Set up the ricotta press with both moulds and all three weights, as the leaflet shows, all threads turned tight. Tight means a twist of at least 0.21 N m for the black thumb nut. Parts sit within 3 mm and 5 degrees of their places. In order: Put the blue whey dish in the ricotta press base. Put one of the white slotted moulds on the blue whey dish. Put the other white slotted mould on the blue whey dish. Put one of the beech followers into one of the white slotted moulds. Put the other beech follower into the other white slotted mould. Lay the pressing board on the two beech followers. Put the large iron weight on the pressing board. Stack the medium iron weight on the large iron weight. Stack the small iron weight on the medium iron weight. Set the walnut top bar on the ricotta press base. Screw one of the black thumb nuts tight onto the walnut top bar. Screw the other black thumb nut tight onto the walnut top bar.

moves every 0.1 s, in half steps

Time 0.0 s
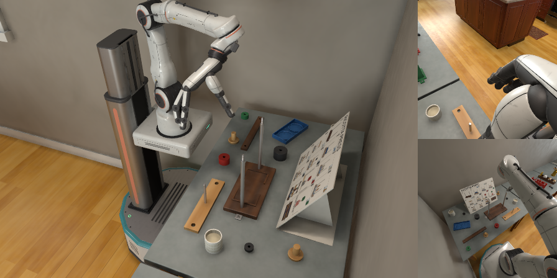C539 R490673492518589458403509478136t521485675i530648677m506649678r482650673l460647646e437625603

hold
hold
Ri501500500m501500500r500485502l500497502
Ri503500500m502500500r501441491l502469509
Ri503500500m503500500r502417458l509424494
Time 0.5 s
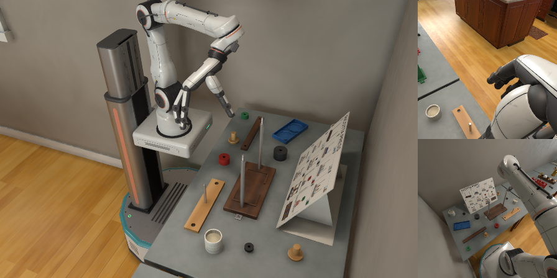C539 R490673492518589458403509478136t521485675i532648677m507649678r483607670l462625654e437625603

Rr503431425l510414454
Rr502469435l506446436
Rl501487452
Rr501500492l499502479
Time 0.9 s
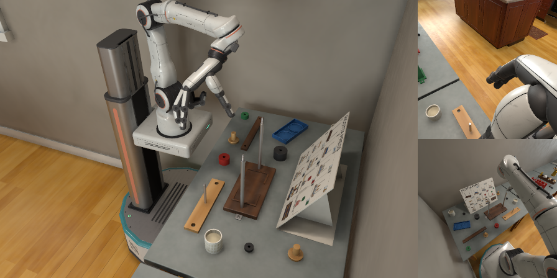C539 R490673492518589458403509478136t521484675i533648677m509649678r485557597l469554593e437625603

Rr501500497l501500495
Ri501500500l501500497 B498497500
Rl501500497 B494489500
Rl501501498 B488478500
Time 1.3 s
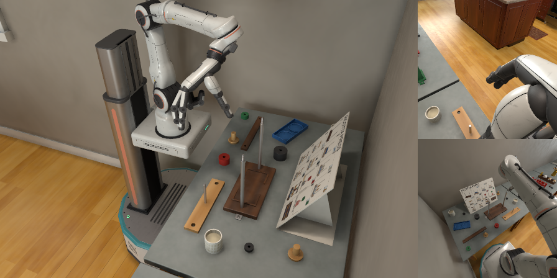C539 R487673490518589458403509478136t521484675i534648677m509649678r486557594l470555586e435625601

Rl501501498 B482467500
B477459500
B472451500
B471448500
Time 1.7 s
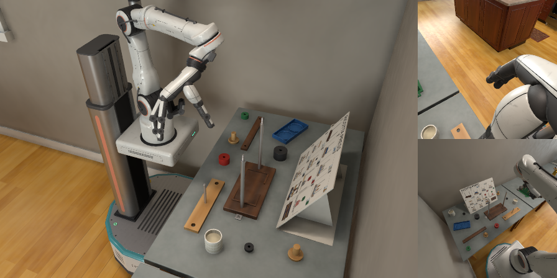C539 R473673478518589458403509478136t521484675i534648677m509649678r486557594l470556584e420625589

B470446501
B469445501
B470447500
B473452500
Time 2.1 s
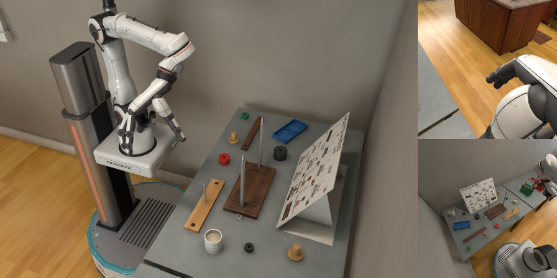C539 R448673459518589458403510478136t521484675i534648677m509649678r486557594l470556584e398625573

B477459500
B483468500
B488479500
B494489500
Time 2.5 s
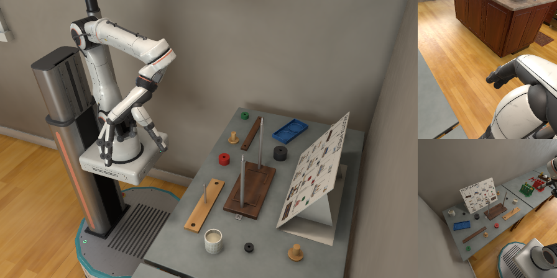C539 R438673451519589458403510478136t521484675i534648677m509649678r486557594l470556584e385625562

hold
hold
hold
hold
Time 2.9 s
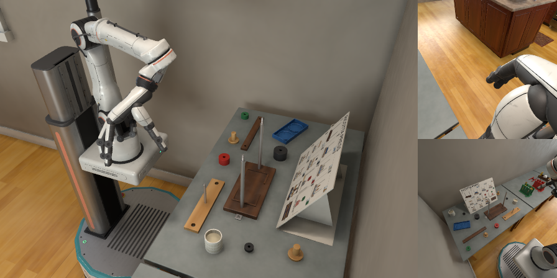C539 R437673451518589458403509478136t521484675i534648677m509649678r486557594l470556584e385625562

R501500502i500498501
R515506517501494502500t500506501i500491501m500494500
R531514536502486504500t500511502i500486501m500488500
R550520555503478505500t500512501i500488500m500488500
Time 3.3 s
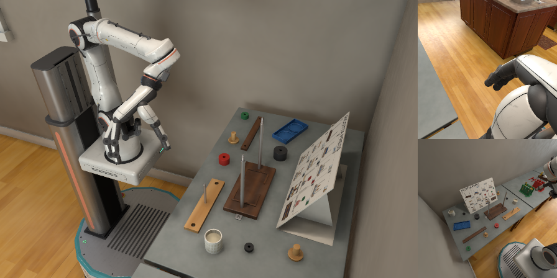C539 R442675456519590460405508471124t522493677i534636678m509640678r486557594l470556584e383625562

R561526568505472506500t500512500i500490499m500488500
R565528575506470508500t500510500i500490500m500488500
R564528578506468508500t500510500i500495500m500489500
R565530579505468506500t500504500i500496500m500495500
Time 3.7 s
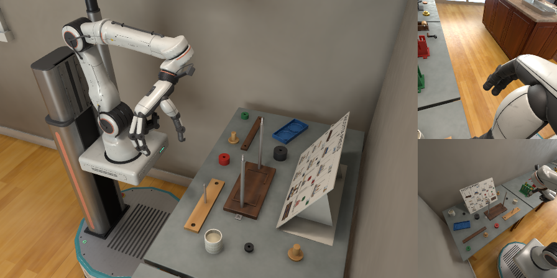C539 R456682473521592467413502451098t522506677i534626678m509626678r486557594l470556584e378626561

R564530578507468505500t500503500m500497500
R563530580507468505500
R561530581505468506500t500507500i500496500m500495499r500501498l500500498
R560530579505468506500t500499500i500499500m500499500r499500500l500499500
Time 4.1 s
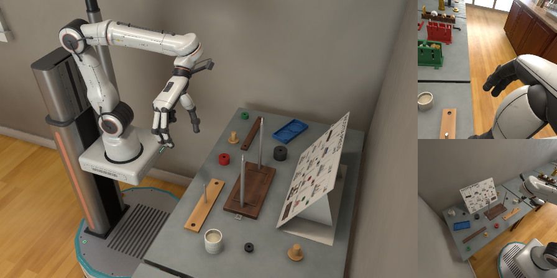C539 R468687489522594473425499434093t522509677i534623678m509623678r486557593l470556584e376626557

R561530581507466505500t499500500i500501500m500501500r500500501l500500501
R561530581507468505500i500502500
R562530583505468506500
R562528583504468504500
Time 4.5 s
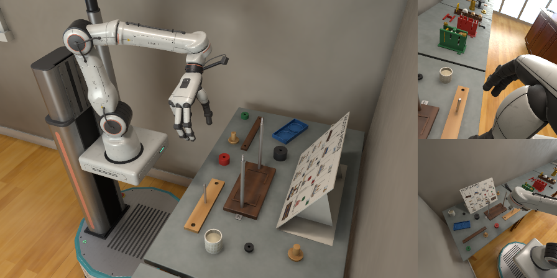C539 R482694507522596481442497418094t521509677i534624678m509624678r486557594l470556585e380625553

R562528583504468504500
R563528580505468506500t501500500
R565530581505468506500
R565528579505470506500
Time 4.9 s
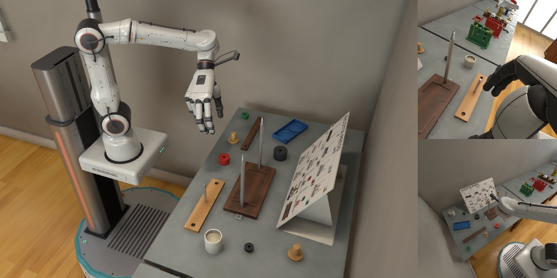C539 R497702528519597488465495406094t521509677i534624678m509624678r486557594l470556585e390624552

R567528580505468506500
R566528579505470506500
R567528576504470504500
R571530574503470505500
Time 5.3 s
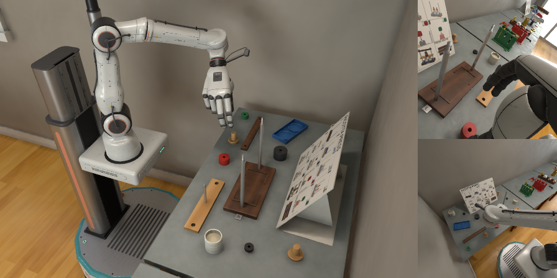C539 R511708546516599493487495401094t522509677i534624678m509624678r486557594l470556585e402624554

R574532575504468507500
R578532570504468507500
R579530563504470504500
R583532559504468504500
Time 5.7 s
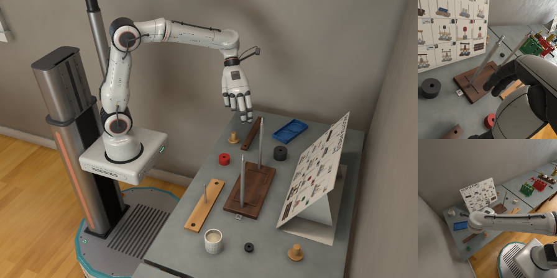C539 R528715561510599497510496401094t522509677i534624678m509624678r486557594l470556585e417628560

R589534552502468504500
R590534546502468504500
R593536543502468504500
R592534536504470503500
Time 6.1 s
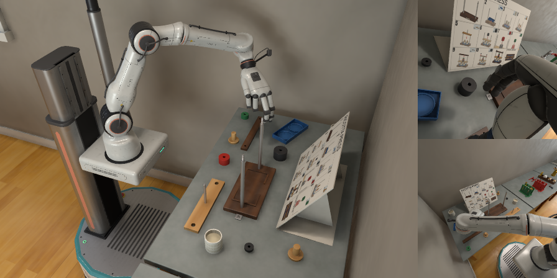C539 R548723572505600499533497406094t522509677i534624678m509624678r486557594l470556585e433634566

R596536535504468503500
R597538532501468502500
R594540531501470502500
R593542529503470501500
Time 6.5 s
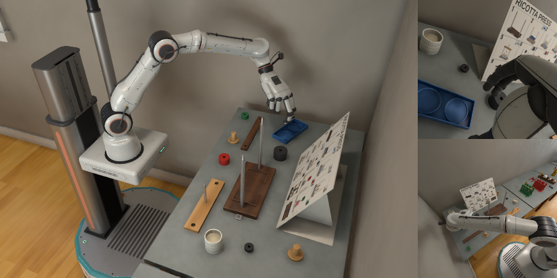C539 R568733580500600500554500416094t522509677i534624678m509624678r486557594l470556585e449645571

R590544527502470499500
R576546522501474497500
R559544520501480497500
R534532510
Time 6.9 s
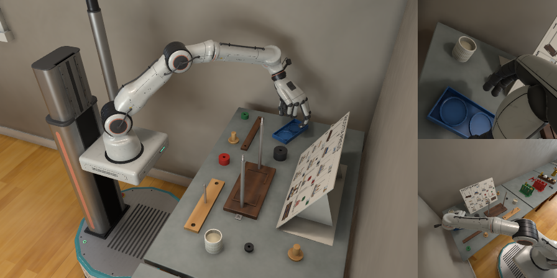C539 R582742585498600499567501426094t522509677i534624678m509624678r486557594l470556585e461658574

R513522503
hold
R498500496
hold
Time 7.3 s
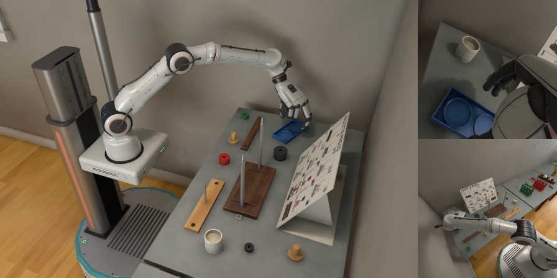C539 R584745586500600500568500427094t522509677i534624678m509624678r486557594l470556585e462660574

hold
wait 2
R499496498500498500500
R499494498
hold
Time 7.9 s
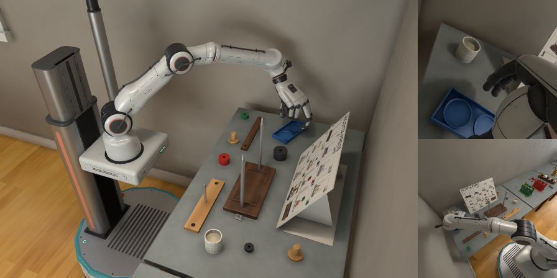C539 R584745586500600500569500427094t522509677i534624678m509624678r486557594l470556585e462659574

hold
hold
R492510497
R487522497
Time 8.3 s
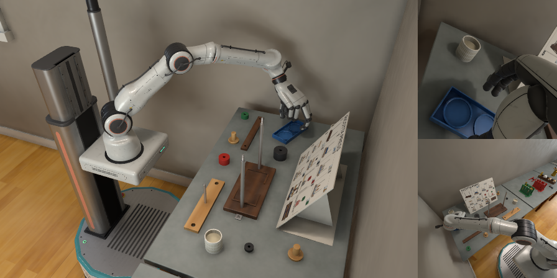C539 R583746585500600500569500427094t522509677i534624678m509624678r486557594l470556585e461659574

R487524497
R490518498
R493510499
R496502500
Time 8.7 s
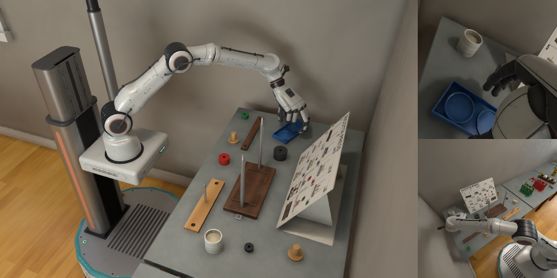C539 R582750585500600500569500427094t522509677i534624678m509624678r486557594l470556585e461659574

hold
R497498499
R497500499
R499516498
R499532498502500499500t500501500i500497500m500497500
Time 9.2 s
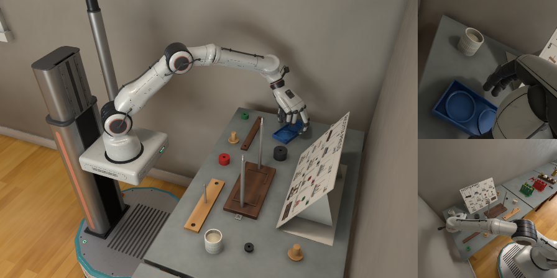C539 R582751585500600500569500427094t522509677i534624678m509624678r486557594l470556585e461659574

R497536499t500504500i500496500m500496500
R497526499
R497512499t499500500i500499500m500499500
Rt500504500i500497500m500497500r500500498l500500498
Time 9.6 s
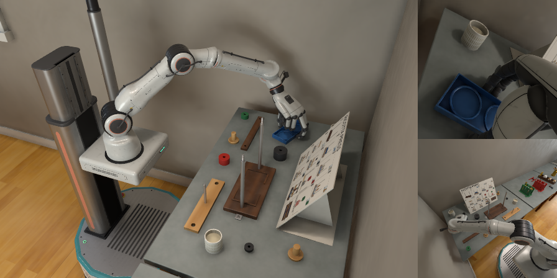C539 R582758585500600500569500427087t522512677i534620678m509621678r486557594l470556585e463661574

Rt500501500i500499500m500499500r499500500l500500499
Rt500502500i500498500m500499500r500500499
Rt500508500i500495500m500496500r500501498l501500498
Rt500504500m500495500r500500501l501500501
Rt500508500i500490500m500490500
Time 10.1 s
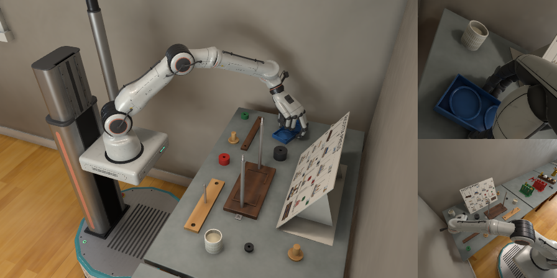C539 R582758585500600500569500427077t522517677i534616678m509616678r486557592l470556583e462661574

Rt500501500i500499500m501500500
Rt500508499i500498500m500499499r500500498l500500498
Rt501516499i499496500m500496499r500500496l500500496
Rt501518498i499492500m500493499r500500496l501500496
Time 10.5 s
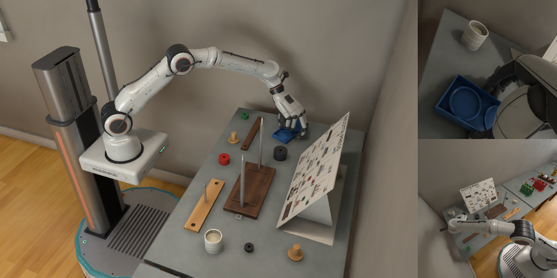C539 R582758585500600501569500427076t521518677i534615678m509616678r486557593l470556583e463661574

Ri499491499m500492499r500500496l501501496
Rt501518498i499489499m500490499r500500496l501501496
Rr500500496
Rr500501496l500501497
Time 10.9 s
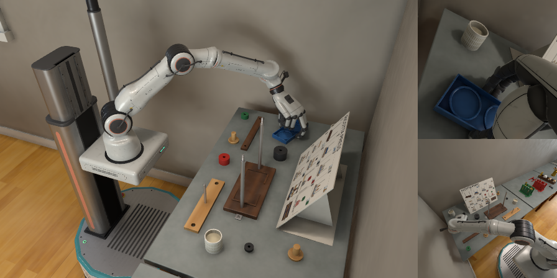C539 R582758585500600500569500427074t522519677i534615678m509615678r486557587l470557578e462661574

Rr500501496l500501497
R497496499
R497482499r499501497l500501497
R494464496
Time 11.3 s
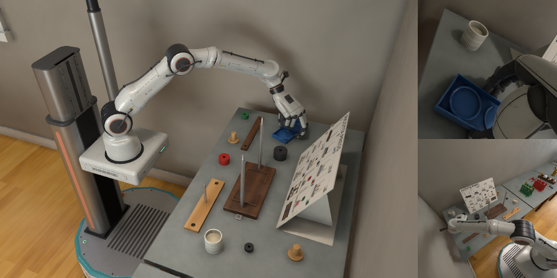C539 R582757585500600500569500427074t522519677i534615678m509615678r486558583l470558574e462660574

R473448482500498500500r499502498l500501498
R450444467501494502500
R431452456502490504500
R419464451503488505500r500502498
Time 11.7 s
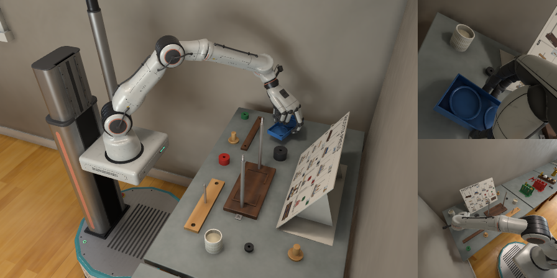C539 R573746579499600501572501430074t522519677i534615678m509615678r486559581l469559573e452648569

R414474449503488505500
R415478447502490504500
R413480447502490504500
R410482445502488504500
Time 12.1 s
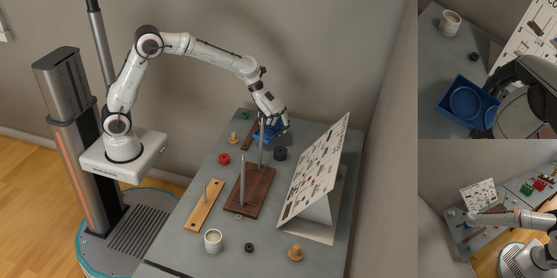C539 R554742568497600503578504437074t522519677i534615678m509615678r486561579l469559572e435634561

R412484446502488504500
R414488445502490504500
R411488444502490504500
R413490443502490504500
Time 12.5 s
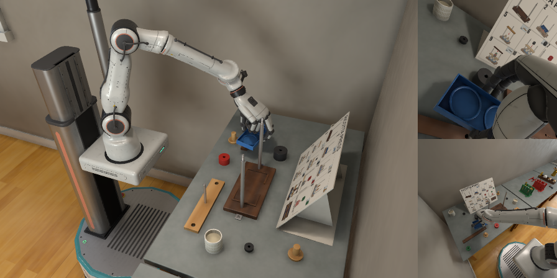C539 R537740557496600504582505444074t522519677i534615678m509615678r486561579l469559572e416627555

R416490439502490504500
R419492438501492502500
R425494430501492502500
R434498421499492503500
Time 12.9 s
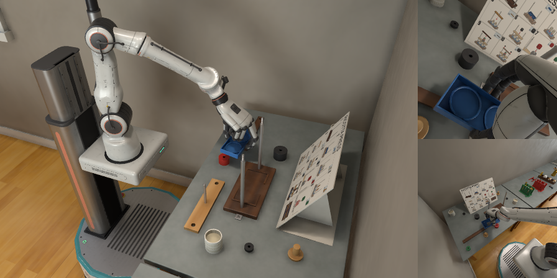C539 R517738542495600505587507451074t522519677i534615678m509615678r486561579l469559572e397624552

R452500412498492501500
R463502404496492502500
R477504400496494500500
R490506400495494498500
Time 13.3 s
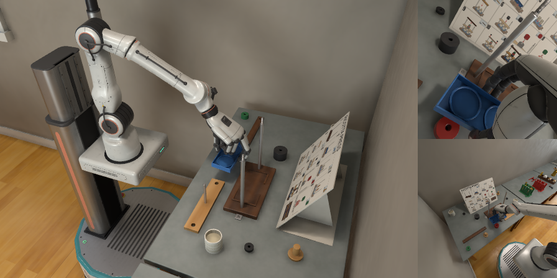C539 R509739522495600503590506456074t522519677i534615678m509615678r486561579l469559572e392624553

R507510402495494498500
R528512405495496498500
R553516422496496497500
R571518440497496495500
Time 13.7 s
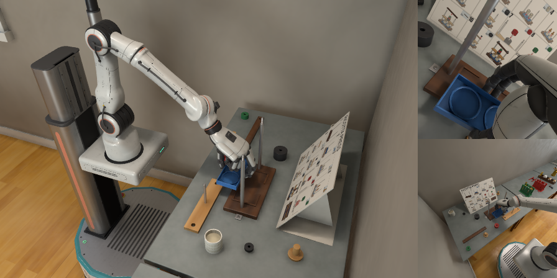C539 R515742502497600502591504460074t522519677i534615678m509615678r486561579l469559572e404625547

R572520457497498495500
R560520472499498494500
R534518487
R512514496
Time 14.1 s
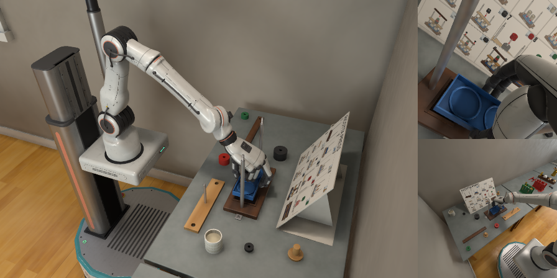C539 R528747495499600502592501461074t522519677i534615678m509615678r486561579l469559572e417628541

R502508504
hold
hold
R498498501
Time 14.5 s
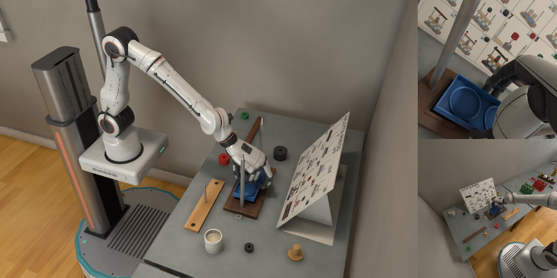C539 R528748495500600501592500461074t522519677i534615678m509615678r486561579l469559572e417628540

R498500501497500499500
R499508498494500496500
R502512499490500494500
R503514501493500495500
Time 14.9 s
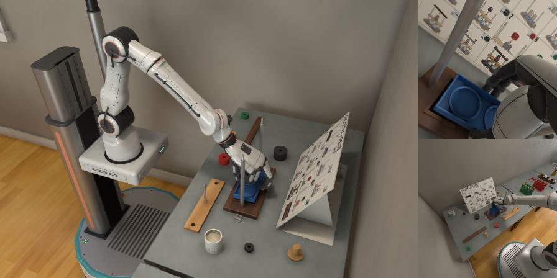C539 R529750495502600497592497461074t522519677i534615678m509615678r486561579l469559572e418628541

R499510503
R496506506
R495502512
R496502506504500504500
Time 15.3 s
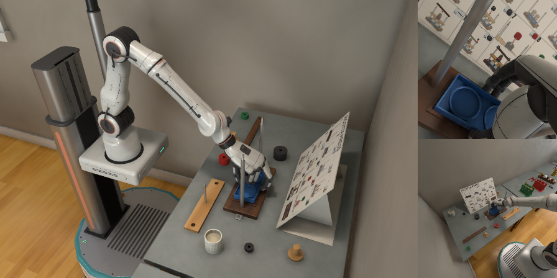C539 R529752496503600496592495461074t522519677i534615678m509615678r486561579l469559572e418628541

R499504498508500507500
R500504496507500505500
R498502496
R499498498
